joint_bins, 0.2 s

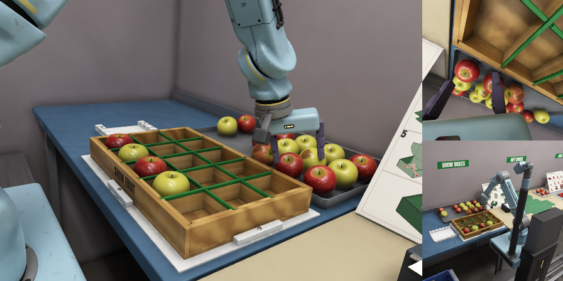R joints -8 35 -4 113 -19 20 -29, 580 30 89, 28 -8 -96, -64 73 -25, 72. Torso joints 485. Base. Camera 107 -357 299, 58 75 -30, 80 -59 8

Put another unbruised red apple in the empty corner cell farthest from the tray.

136 137 131 115 129 122 126 255 128 128 128 128
